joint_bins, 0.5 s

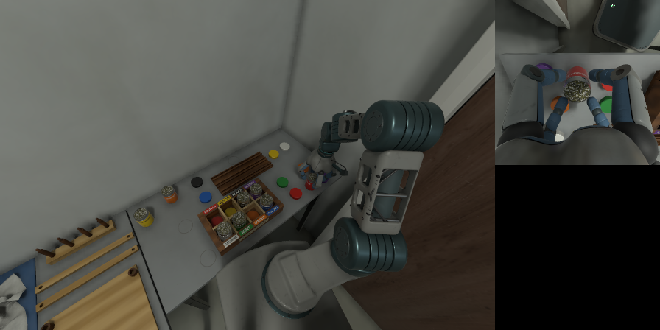R joints 88 -67 24 115 0 40 -85, 396 -294 69, 0 0 -100, 45 90 0, 61, tips 0 -40 157, 40 0 157, 0 40 158, -40 0 158. Torso joints 540. Base. Camera 13 139 757, 61 -20 -77, -31 -95 0

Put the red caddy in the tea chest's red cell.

127 129 131 128 128 125 128 53 128 136 127 118 128 126 128 118 126 139 128 125 128 128 128 128
